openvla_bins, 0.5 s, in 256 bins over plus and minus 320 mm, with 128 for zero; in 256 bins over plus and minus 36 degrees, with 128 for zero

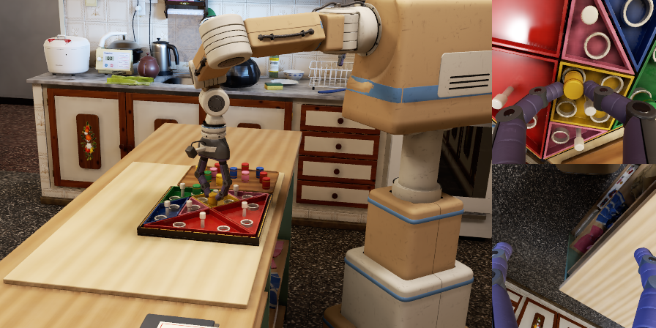R 357 -325 1856, -2 95 31, -89 12 -45, 126, tips 0 -74 146, 0 74 147. L -82 74 1470, -3 95 31, -78 -21 59, 17, tips 0 16 145, 0 -17 146. Base. Camera 1430, 3 -95 -31

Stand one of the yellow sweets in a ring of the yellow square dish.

128 128 128 128 128 128 255 128 128 128 128 128 128 128 131 129 128 128 128 4 128 128 128 128 128 128 128 128 128
